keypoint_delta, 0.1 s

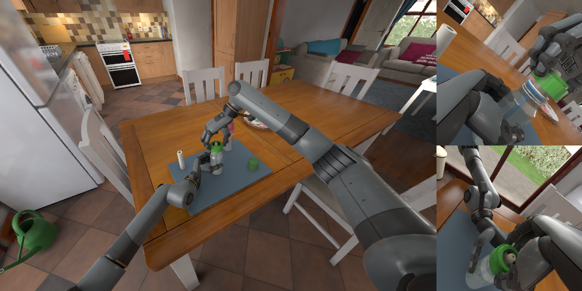R -7 409 493, -1 100 1, -96 0 -29, 47, tips 17 15 123, 26 78 125, 6 78 125, -13 42 57. L -9 502 494, 87 13 48, 48 0 -88, 47, tips 17 -14 124, 26 -78 125, 6 -78 124, -15 -79 121. Base. Head -7 40. Camera 579, 0 64 77, 100 0 0

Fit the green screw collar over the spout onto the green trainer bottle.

R499500501487500495516501502t502524495i499487498m500488497r500499500 L500501500493499513507499488t507444476i497535488m500519494r501509499
